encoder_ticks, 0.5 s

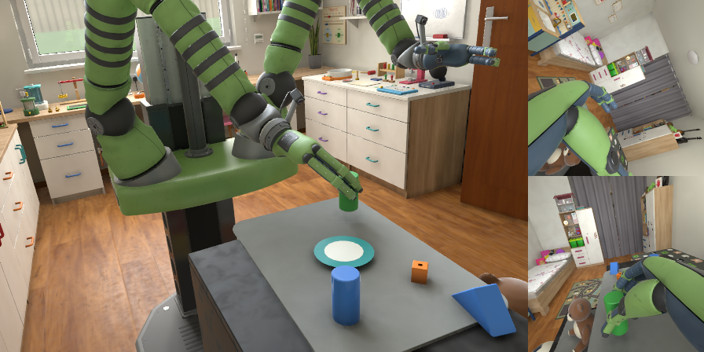R joints -36 38 -4 124 34 -45 17, 614 102 66, 43 58 -70, 90 -37 24, 35, tips 15 18 147, 23 68 143, 6 68 144. L joints 36 -1 -7 134 115 61 -59, 536 415 258, 67 -73 9, -74 -66 14, 118, tips 15 27 141, 23 -110 144, 6 -110 144. Torso joints 444. Camera 1176 -299 364, -86 36 -36, 42 91 -8
1635,2479,2003,3461,2430,1531,2245,35,15,18,147,23,68,143,6,68,144,2457,2041,1971,3575,3352,2739,1377,118,15,27,141,23,-110,144,6,-110,144,444

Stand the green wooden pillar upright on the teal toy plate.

1648,2473,1999,3454,2415,1546,2244,20,15,25,147,22,62,142,6,63,142,2457,2041,1972,3575,3352,2739,1377,118,15,27,141,23,-110,144,6,-110,144,444
